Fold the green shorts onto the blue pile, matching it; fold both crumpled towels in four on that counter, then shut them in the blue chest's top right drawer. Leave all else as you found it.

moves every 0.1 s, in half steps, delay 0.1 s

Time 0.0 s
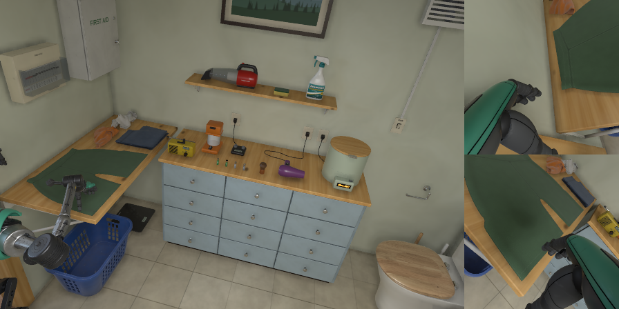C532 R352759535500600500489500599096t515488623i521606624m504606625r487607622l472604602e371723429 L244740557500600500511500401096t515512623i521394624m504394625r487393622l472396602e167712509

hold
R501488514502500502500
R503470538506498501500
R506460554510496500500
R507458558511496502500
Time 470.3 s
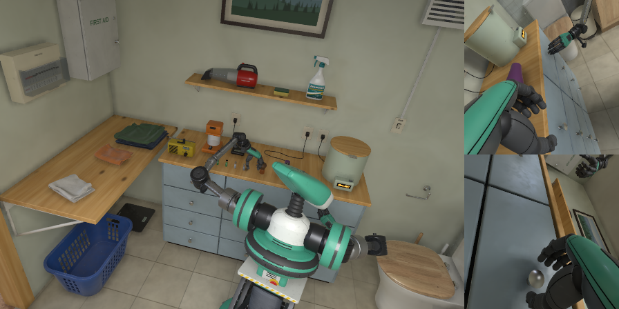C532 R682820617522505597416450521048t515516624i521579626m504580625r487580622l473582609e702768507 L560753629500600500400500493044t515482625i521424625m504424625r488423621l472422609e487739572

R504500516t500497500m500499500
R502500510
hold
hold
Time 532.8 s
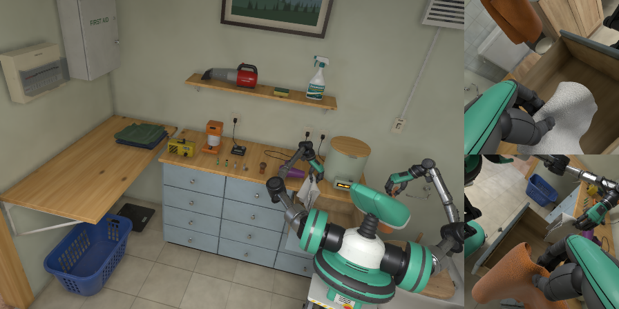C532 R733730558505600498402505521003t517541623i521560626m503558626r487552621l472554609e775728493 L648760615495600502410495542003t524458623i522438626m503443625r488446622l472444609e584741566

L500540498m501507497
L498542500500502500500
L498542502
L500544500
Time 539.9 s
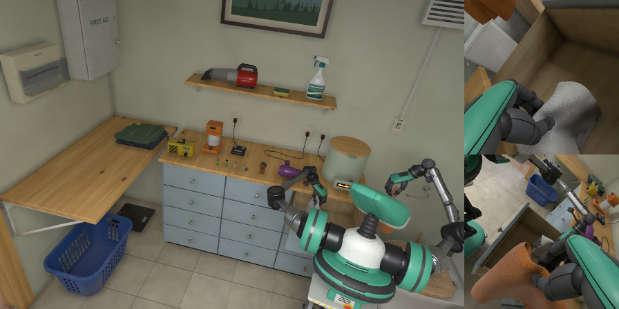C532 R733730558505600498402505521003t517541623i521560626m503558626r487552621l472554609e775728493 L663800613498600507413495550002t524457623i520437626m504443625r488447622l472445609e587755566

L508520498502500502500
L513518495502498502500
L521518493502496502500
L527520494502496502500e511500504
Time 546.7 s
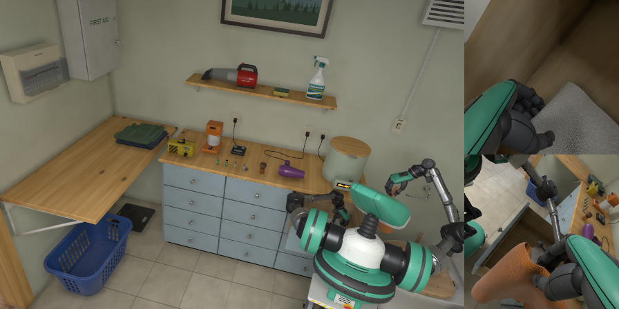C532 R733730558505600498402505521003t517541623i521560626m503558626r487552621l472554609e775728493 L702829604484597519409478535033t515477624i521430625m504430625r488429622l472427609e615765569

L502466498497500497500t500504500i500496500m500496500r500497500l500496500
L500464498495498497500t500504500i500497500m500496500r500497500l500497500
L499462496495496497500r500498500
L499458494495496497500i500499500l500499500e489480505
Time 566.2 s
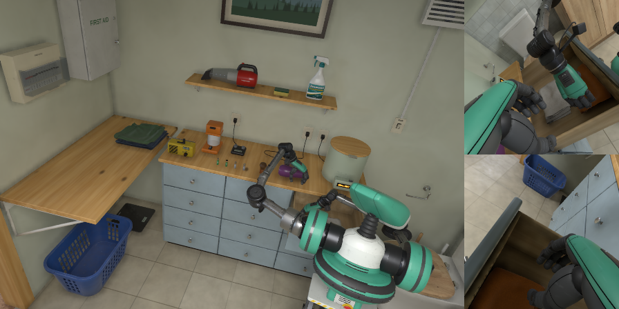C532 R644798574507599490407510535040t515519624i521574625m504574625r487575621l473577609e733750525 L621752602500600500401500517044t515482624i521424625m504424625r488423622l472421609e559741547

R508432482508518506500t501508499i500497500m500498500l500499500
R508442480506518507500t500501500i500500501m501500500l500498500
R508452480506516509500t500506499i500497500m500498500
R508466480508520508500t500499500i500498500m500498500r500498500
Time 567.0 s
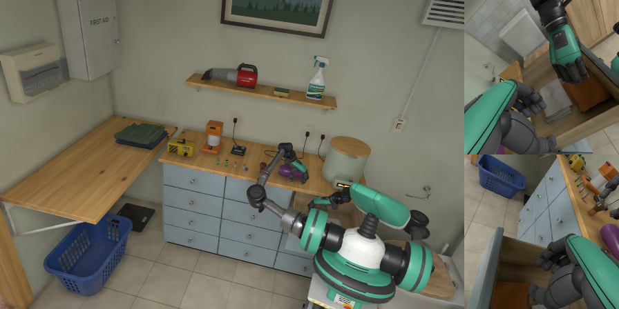C532 R647781565495600504423493564030t515525624i521569626m504571625r487571621l473574609e749739519 L621752602500600500401500517044t515482624i521424625m504424625r488423622l472421609e559741547

R503486469508528506500t500501500i500498500m500499500e516482490
R502492465510528506500t500504499i500497499m500499499r500498500l500497500
R502490463510528506500t499496501i500501500m500498500
R501492461510528506500i500500501m500500501r500498500l500497500
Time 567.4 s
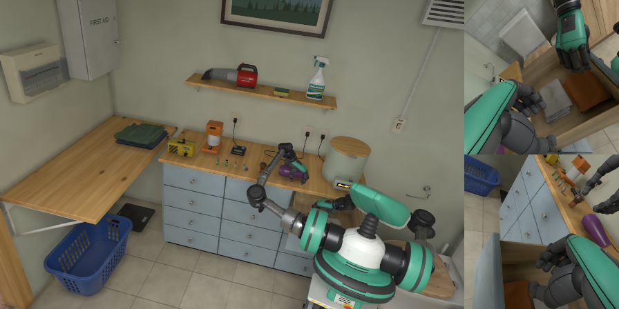C532 R647779559491599512437486576022t516530623i521566625m504569625r487568621l472571609e752736517 L621752602500600500401500517044t515482624i521424625m504424625r488423622l472421609e559741547

R501494459510528506500t500503499i500498500m500499500
R498496457510528506500t500501500i500498500m500498500l500498500
R498498457508528506500t500504499i500497499r500498500l500498500
R498498466507522505500t501511497i500493498m500497499e477488509
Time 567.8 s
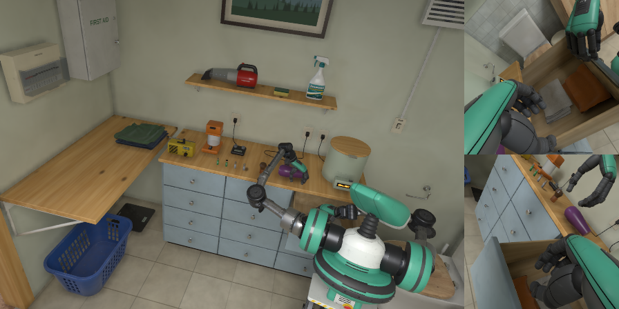C532 R648778550489597522458476587020t515530624i521564625m504566625r487566621l472568609e750736518 L621752602500600500401500517044t515482624i521424625m504424625r488423622l472421609e559741547

Rt500499501i500499500m500499500e487490505
R499500496t500504499i500498499m500498499
Rt499493502i500504501m500499501
hold
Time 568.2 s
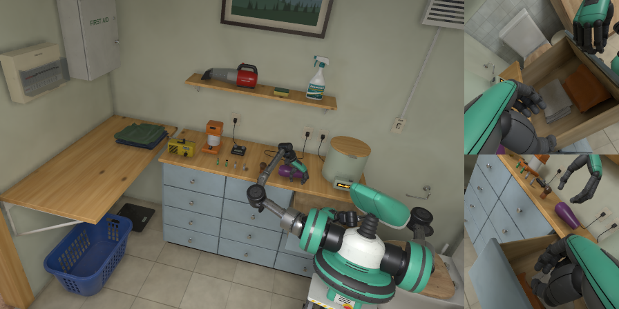C532 R647778548490597524462474589014t515534623i521561624m504564625r487565621l472567609e748735519 L621752602500600500401500517044t515482624i521424625m504424625r488423622l472421609e559741547

R498500492496504499500t500496501m500501500r500498500l500499500
R498504482489512496500t501505499i500498500m500500499
R497508478485516495500t500501500i500499500m500497500l500497500
R495510477483516496500t500504499i500498499m500499500r500498500
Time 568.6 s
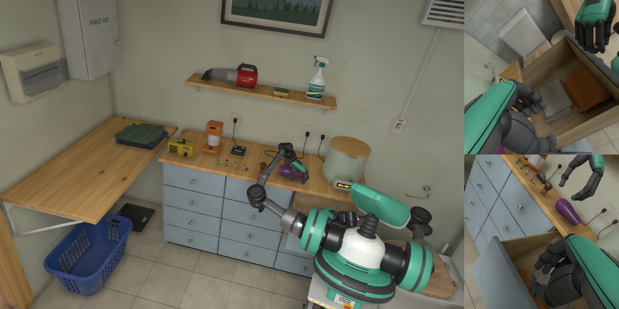C532 R647778545493598519467479592016t515533624i521563625m504564625r487563621l472566609e744735521 L621752602500600500401500517044t515482624i521424625m504424625r488423622l472421609e559741547

R495512479483518496500t501511497i500495498m500497499r500497500l500497500
R496514481484518493500t500501501i500498501m500497500
R496516482484516493500t500502500i500499500m500499500r500497500l500497500
R496516484483516496500t499494502i500503501m500500501r500499500e475494508
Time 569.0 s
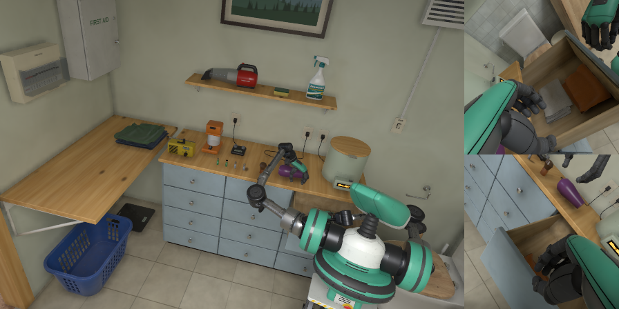C532 R646781540498600507479492597008t516538623i521560625m504561625r487560621l472563609e738735523 L621752602500600500401500517044t515482624i521424625m504424625r488423622l472421609e559741547

R497520488485516497500t500498501i500499501m500499501r500498500e479488505
R500526490489512498500t500506498i500496499m500498499
R500534490492508500500t500501500i500499500m500498500l500499500
R498542492494508499500t500501500i500499500r500499500
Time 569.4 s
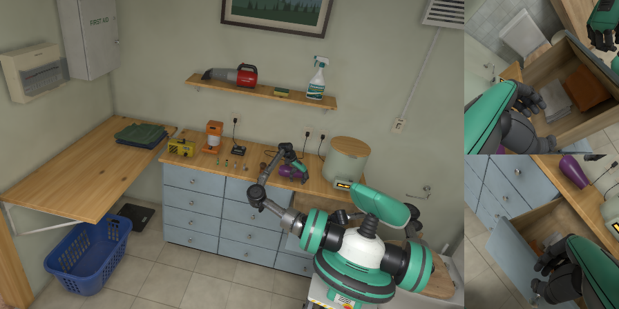C532 R646788537500600497489503599005t515539623i521558624m504559625r487558621l472560609e734736524 L621752602500600500401500517044t515482624i521424625m504424625r488423622l472421609e559741547

R498546492494510499500t501506498i500496499m500498499r500498500l500498500
R500546492492510500500t500499501i500499500m500498500
R501544494492508500500t500501501i500497500m500496500r500496500l500494500e495544503
R501542496494508499500t499499502i500498501r500496500e492560502
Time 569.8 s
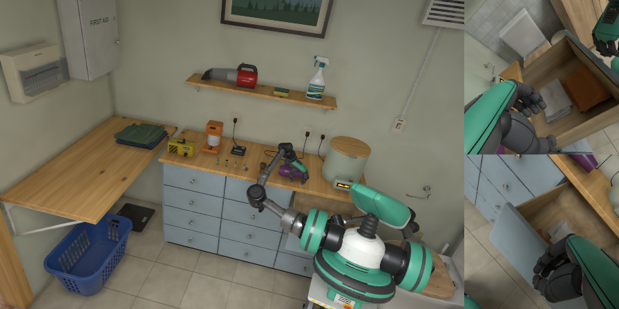C532 R646797535500600492496508600003t516539623i521556625m504557625r487556621l472558609e732743525 L621752602500600500401500517044t515482624i521424625m504424625r488423622l472421609e559741547

R501534496494510499500t500503500i500497500m500496500r500496500e492552500
R500524498494510499500t500504500i500496500m500496500r500497500l500498500
R500514500496508499500t500503499i500498500m500499500
R501504504500504500500t501511496i500494498m500498499
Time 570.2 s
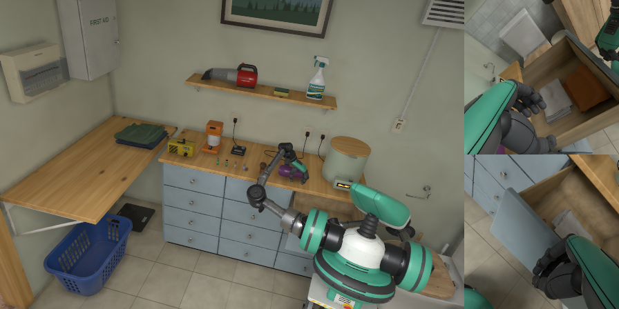C532 R646804535500599487503513599000t515541624i521553626m504552625r487551621l472553610e731750525 L621752602500600500401500517044t515482624i521424625m504424625r488423622l472421609e559741547

R503500512504502499500t502522491i499488495m500495497
R504500519504504499500t503523490i499487495e502508498
R505498523504504499500t502513495i499492497m500498499e503522495
R508498527506504501500t501502499i499496499m500501501e507522496
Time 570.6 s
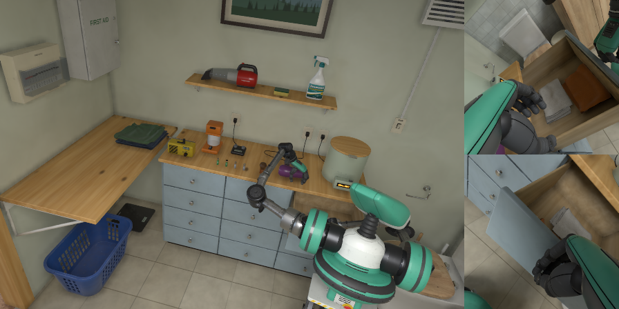C532 R647804538500599489506511599000t515547623i522553626m504551624r487551621l472553610e731752525 L621752602500600500401500517044t515482624i521424625m504424625r488423622l472421609e559741547

R509500529508502500500t500499500i499498499
R507500529512502499500
R507500531514504499500i500498499
R508500533514504499500e503516495
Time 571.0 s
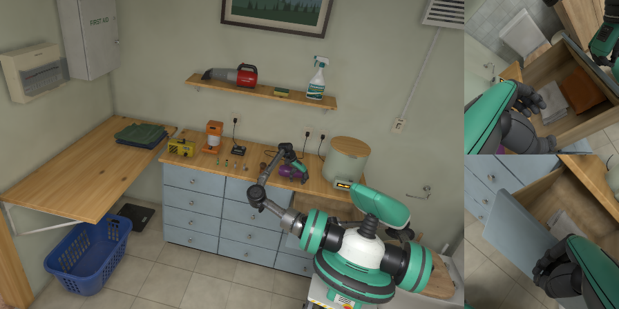C532 R648804544500600496507504600000t514543623i521553626m504551625r487551621l472553610e732753525 L621752602500600500401500517044t515482624i521424625m504424625r488423622l472421609e559741547

R508500535514502499500e505530493
R510502537516502498500e505532493
R511504539516504498500e505530493
R509504541514504499500e504530491
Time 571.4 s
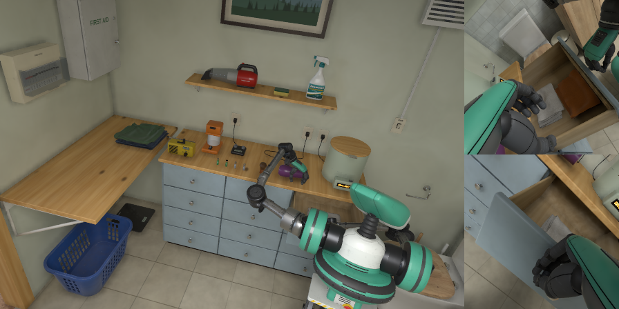C532 R650804552501600507509492599000t515543624i521553626m504550625r487551621l472553610e733760523 L621752602500600500401500517044t515482624i521424625m504424625r488423622l472421609e559741547

R509504541514502499500e504530491
R509504541516502498500e504530491
R509504541516502498500e502530489
R510504543514502499500i500497499e501530487
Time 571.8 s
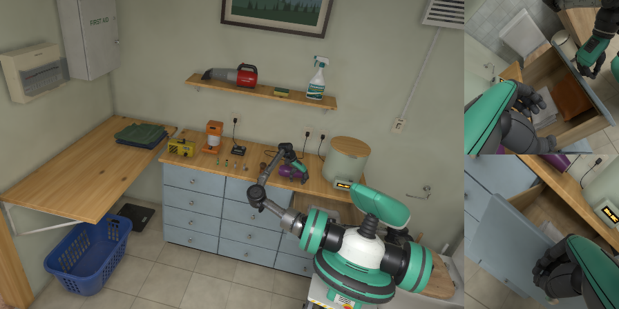C532 R651805561503598519511481598000t515543624i521553626m504550624r487551621l472553610e733766521 L621752602500600500401500517044t515482624i521424625m504424625r488423622l472421609e559741547

R512504542514502499500e501530487
R511506540516504498500t501503499i499497499e501530487
R507504531512502499500e500522492
Re501510496
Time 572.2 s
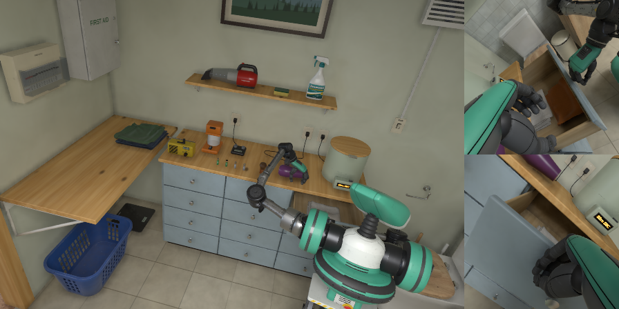C532 R654806571505595530513470594000t515543623i521553625m504551625r487551621l472553610e733772519 L621752602500600500401500517044t515482624i521424625m504424625r488423622l472421609e559741547

hold
R500500500
hold
R502500510504502501500 L500500500
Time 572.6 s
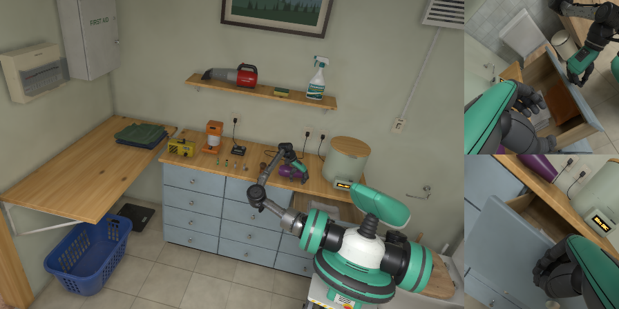C532 R654806572505595530513469594000t515543623i521553626m504551625r487551621l472553610e733772519 L621752602500600500401500517044t515482624i521424625m504424625r488423622l472421609e559741547

R507504529508502500500
R510506543510500498500
R511506547512500497500
R511506547514502499500
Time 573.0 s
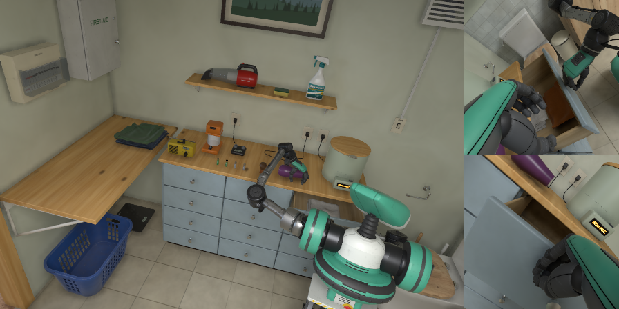C532 R655807579506592538513462591000t515543623i521553626m504551625r487551621l472553610e733772519 L621752602500600500401500517044t515482624i521424625m504424625r488423622l472421609e559741547

R510506545512502499500e497514495
R510506543512500499500e495526489
R509508541512500499500i500498499e493530487
R509506539512502497500e492522492
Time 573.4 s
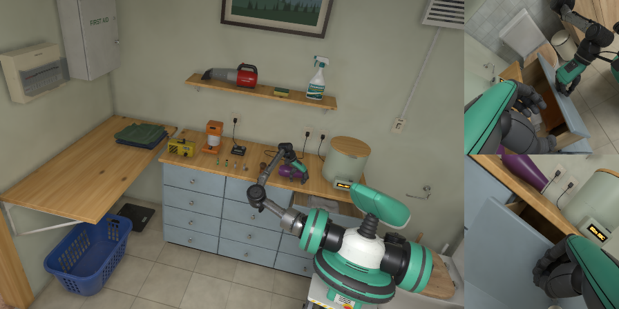C532 R657808589507588547513453587000t515543623i521553625m504551625r487551621l472553610e732776517 L621752602500600500401500517044t515482624i521424625m504424625r488423622l472421609e559741547

R509506539514502497500t500502499
R508504537514502499500
R508504537512500499500e492516492
R508504535512500499500e490520490
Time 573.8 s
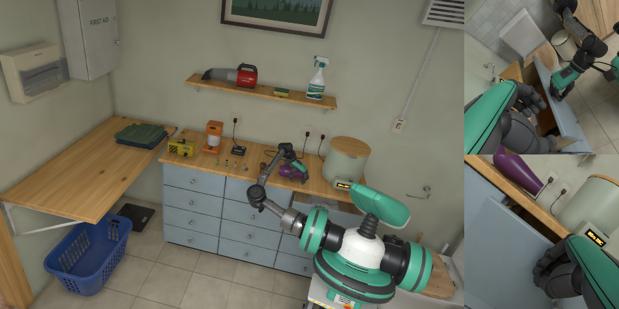C532 R659809598510583555513444582000t515543623i521553625m504551625r487551621l472553610e730779516 L620752602500600500401500517044t515482624i521424625m504424625r488423622l472421609e559741547

R508504533512502499500
R508504533510502498500
R508504533506500499500
R507502531t501503500i500497500
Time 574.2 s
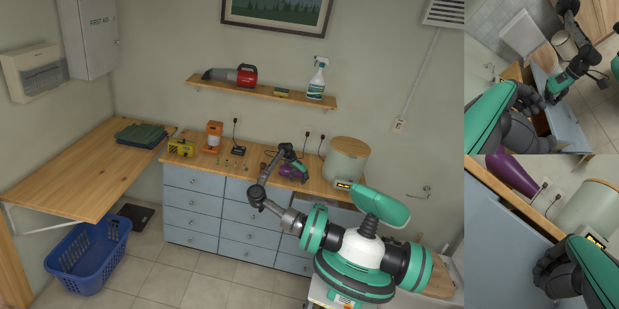C532 R661809605511579561513438577000t515543623i521553625m504550624r487551621l472553610e728780516 L620752602500600500401500517044t515482624i521424625m504424625r488423622l472421609e559741547

R507502531502500502500
R507502531i500497499
R507500529502500500500t501504499
R506500527i499497499
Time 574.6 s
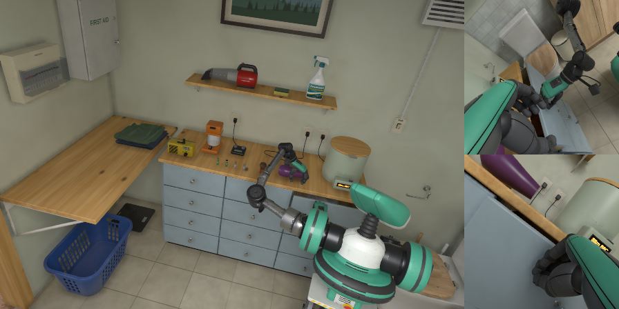C532 R662810612511578562514437577000t515543624i522553626m504550624r487551621l472553610e726779517 L621752602500600500401500517044t515482624i521424625m504424625r488423622l472421609e559741547

R506500527
R506500525502498500500
R505500523e495490507
R504500518502500500500e495490505
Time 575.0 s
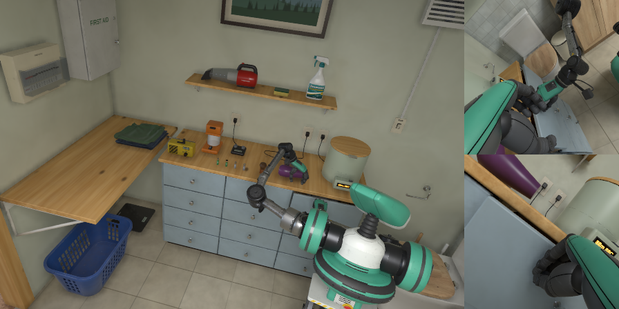C532 R664810618511577563513436576000t515543624i521553626m504550624r487551621l472553610e724778518 L621752602500600500401500517044t515482624i521424625m504424625r488423622l472421609e559741547

hold
hold
Rt500503499i500497499
R500500502
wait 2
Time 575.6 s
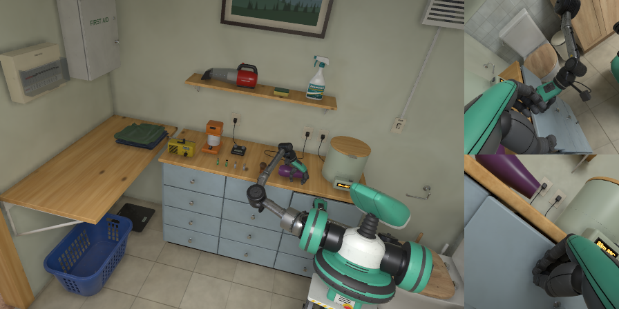C532 R664810618512577563513436575000t515543624i521553626m504550624r487551621l472553610e724777518 L620752602500600500401500517044t515482624i521424625m504424625r488423622l472421609e559741547

hold
R501500506
R502500510
R503500514
R503500514
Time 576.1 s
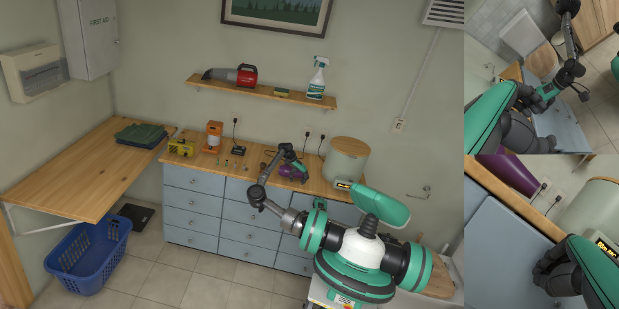C532 R664810620512577563513436575000t515543624i521553626m504550624r487551621l472553610e723777518 L620752602500600500401500517044t515482624i521424625m504424625r488423622l472421609e559741547

R503500514
R503500512
R502500508
hold
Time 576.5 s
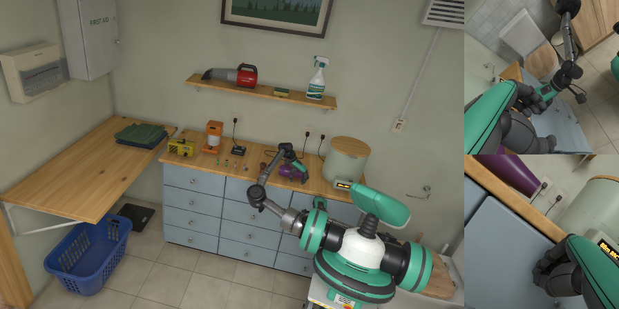C532 R664810622512577563513436575000t515543624i521553626m504550624r487551621l472553610e722776519 L621752602500600500401500517044t515482624i521424625m504424625r488423622l472421609e559741547

hold
R501500504
R501500506
R502500508
R502500508
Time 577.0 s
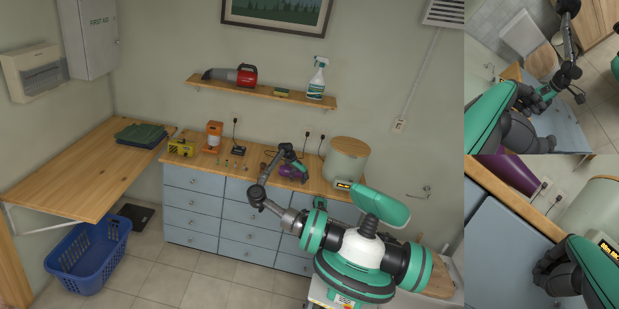C532 R665810623512577563513436575000t515543624i521553626m504550624r487551621l472553610e721776519 L620752602500600500401500517044t515482624i521424625m504424625r488423622l472421609e559741547

hold
hold
hold
R501500504
R501500506
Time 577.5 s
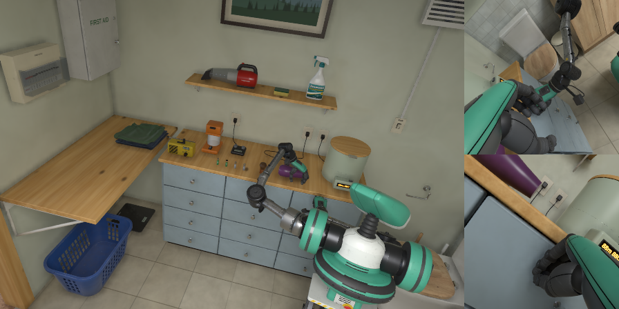C532 R665810624512577563513436575000t515543624i521553626m504550624r487551621l472553610e721776519 L621752602500600500401500517044t515482624i521424625m504424625r488423622l472421609e559741547

R501500506
R502500508
hold
hold
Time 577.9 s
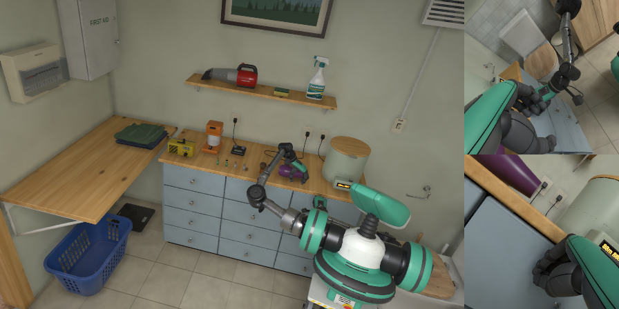C532 R665810624512576563513436575000t515543624i521553626m504548623r487551621l472553610e720776519 L621752601500600500401500517044t515482624i521424625m504424625r488423622l472421609e559741547

R501502506
R502502510
R503502512
hold
Rt500504498
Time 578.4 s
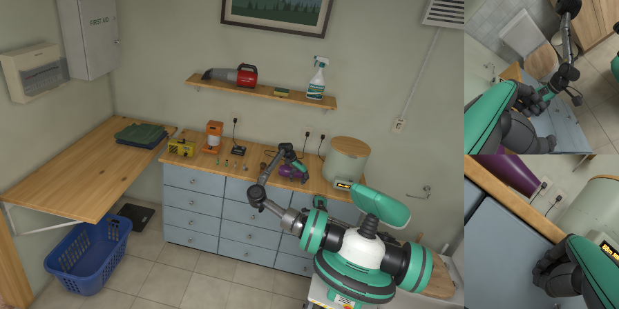C532 R665809625512576564513435575000t515542624i521553626m504546622r488550621l472553610e720776519 L621752601500600500401500517044t515482624i521424625m504424625r488423622l472421609e559741547

R502504510
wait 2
R500502492
R496500472
R495498460e527506494
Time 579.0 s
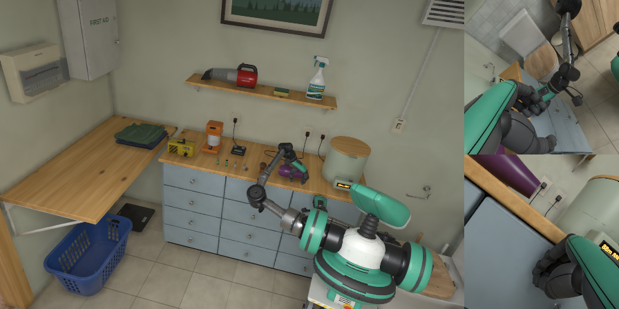C532 R665810623512576564513435575000t515543624i521553626m504550624r487551621l472553610e722777519 L620752602500600500401500517044t515482624i521424625m504424625r488423622l472421609e559741547

R494494454t501503499e527504494
R496490454496500501500t501500499i500499499m500502500r500502500l500502500e525504494
R498490455490500502500t501497500i500501499m500503500r500504500l500504500
R501490459488502503500t500490501i500510501m500509501r500508500l500509500
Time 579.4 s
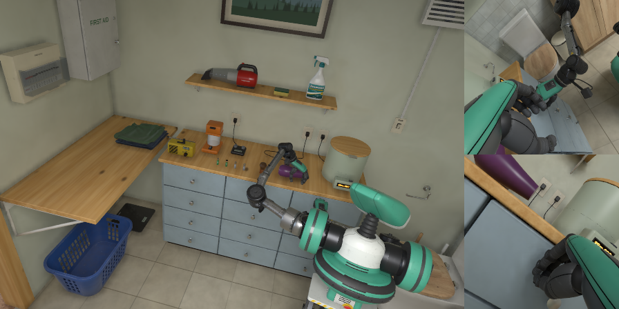C532 R664808612511578561514438577000t515542623i521553625m504553625r487553621l472555610e728778517 L620752602500600500401500517044t515482624i521424625m504424625r488423622l472421609e559741547

R505488458488502503500t501494501i500504501m500504501r500505500l500505500
R508486455490502502500t500491500i500507500m500507500r500508500l500506500
R512484454490500500500t500497500i500501499m500502500r500503500l500503500
R516482455488500501500t500493500i500507499m500507500r500507500l500507500e531496493
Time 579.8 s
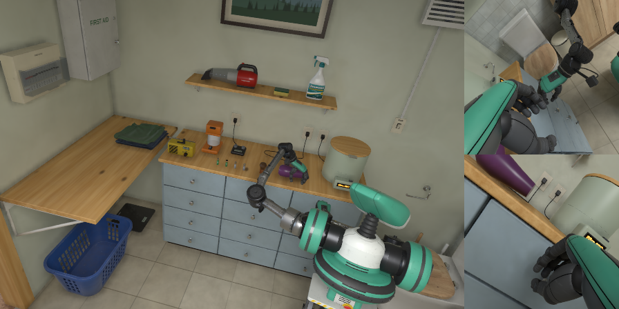C532 R665806604510582556515443581012t515533624i521560626m504560625r487560621l472562610e733779515 L620752602500600500401500517044t515482624i521424625m504424625r488423622l472421609e559741547

R518480455488502503500t500498500i500503500m500503500r500503500l500503500e531494493
R520480454490502502500t500493500i500507500m500507500r500507500l500507500e531496491
R524478453490502500500t500498500i500503500m500503500r500503500l500503500
R529476454488502501500t500493500i500507500m500507500r500507500l500508500
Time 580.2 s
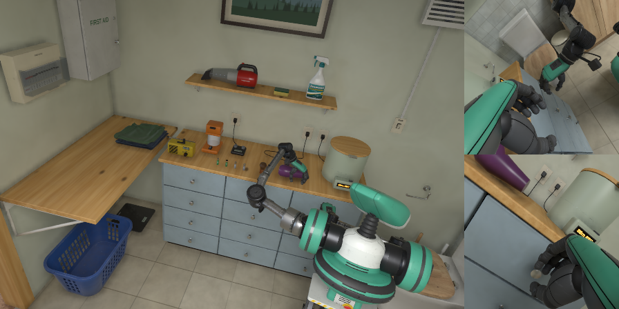C532 R669802594509587549517450585024t515527624i521566625m504566625r487567621l472568610e740778513 L621752602500600500401500517044t515482624i521424625m504424625r488423622l472421609e559741547

R531474454488502503500t500498500i500502500m500502500r500502500l500503500
R534472453490502502500t500493500i500507500m500507500r500507500l500507500
R536470453490502502500t500497500i500502500m500502500r500502500l500502500e540490485
R538470452488500501500t500492500i500507500m500507500r500507500l500507499
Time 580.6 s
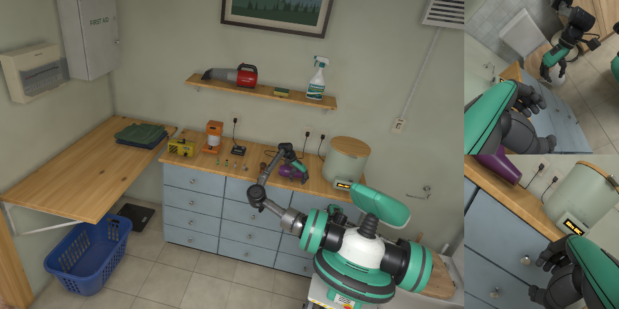C532 R676796583508590542518457588035t515522624i521572625m504572625r487573621l472575610e748777510 L621752602500600500401500517044t515482624i521424625m504424625r488423622l472421609e559741547

R539470456490500500500t500493500i500507500m500507500r500506500l500506499
R524480472i500506500
R508494490496502501500l500502500
hold
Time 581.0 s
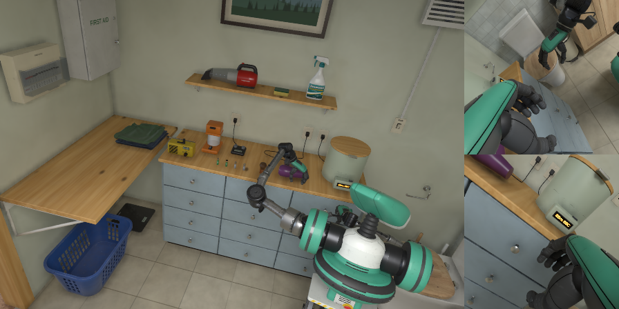C532 R683791575508592537519462591049t515515624i521579625m504579625r487579621l472581609e753776507 L621752602500600500401500517044t515482624i521424625m504424625r488423622l472421609e559741547

hold
hold
hold
hold
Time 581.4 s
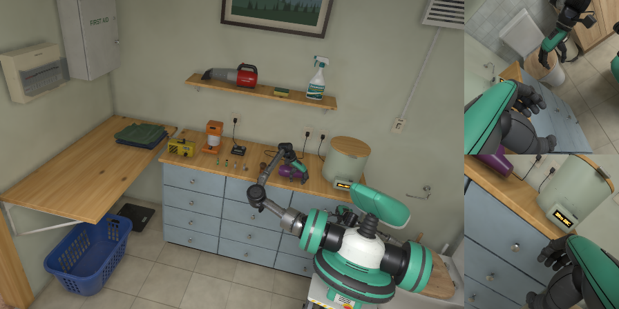C532 R683791576508593536519463591050t515514624i521579625m504580625r487579621l472582609e753776507 L621752602500600500401500517044t515482624i521424625m504424625r488423622l472421609e559741547

hold
hold
hold
hold
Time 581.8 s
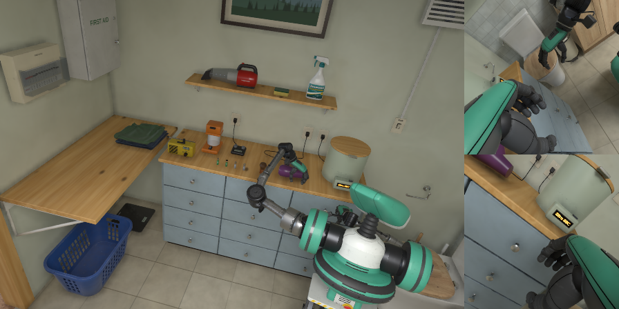C532 R683791576508593536519463591050t515514624i521579625m504580625r487579621l472582609e753776507 L621752602500600500401500517044t515482624i521424625m504424625r488423622l472421609e559741547

hold
hold
hold
hold
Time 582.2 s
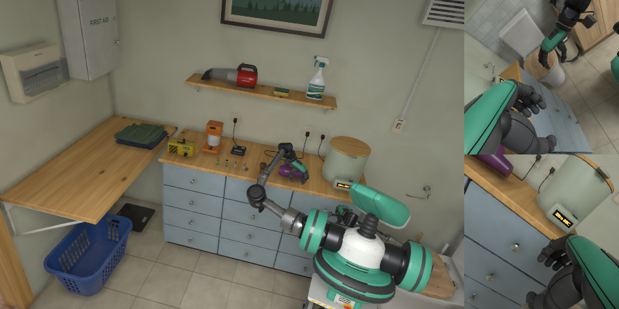C532 R683791576508593536519463591050t515514624i521579625m504580625r487579621l472582609e753776507 L621752602500600500401500517044t515482624i521424625m504424625r488423622l472421609e559741547

done
